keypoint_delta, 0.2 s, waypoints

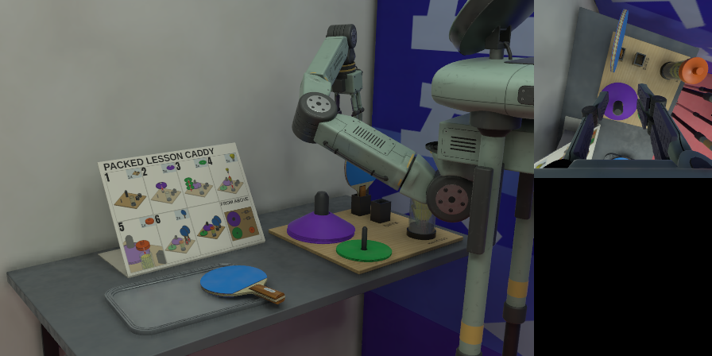R 236 317 1823, 12 99 11, 79 -3 -61, 46. Base. Camera 643, 0 26 97, 100 0 0

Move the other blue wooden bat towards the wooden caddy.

R471513447494502486506498505 B500500500
